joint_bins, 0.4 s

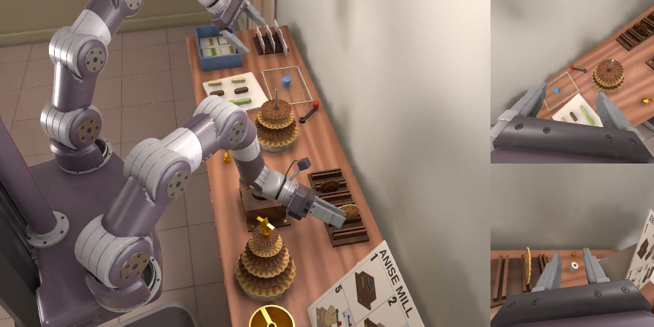R joints -25 53 26 86 79 -72 127, 561 -181 120, 63 -73 -26, -50 -64 59, 42. L joints 31 28 24 63 -136 -50 -118, 605 378 299, 58 -27 -77, -76 -52 -39, 94. Torso joints 775. Base. Camera 96 -701 1035, 27 63 -73, 90 -43 -3

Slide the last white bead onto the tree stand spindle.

142 128 124 117 150 153 150 114 128 128 128 128 128 128 128 255 128 128 128 128
